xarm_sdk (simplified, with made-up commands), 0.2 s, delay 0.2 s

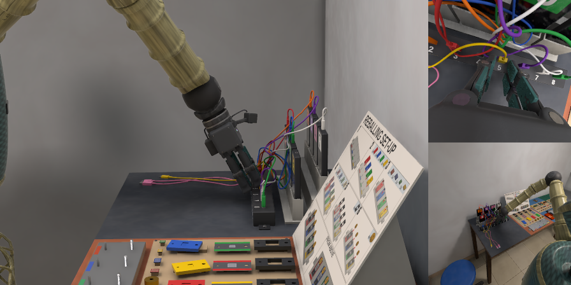R 736 -383 53, 44 -13 -89, -28 -96 0, 26. Base. Camera 284 -1889 521, 23 94 -23, 97 -24 -3
arm.set_servo_cartesian([736.0, -382.8, 53.0, 179.9, -27.1, -16.0])
arm.set_gripper_position(196)
base.move(0.0, 0.0, 0.0)

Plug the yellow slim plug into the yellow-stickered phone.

arm.set_servo_cartesian([713.1, -367.5, 79.8, 179.4, -20.4, -16.5])
base.move(0.1, 0.0, 0.0)
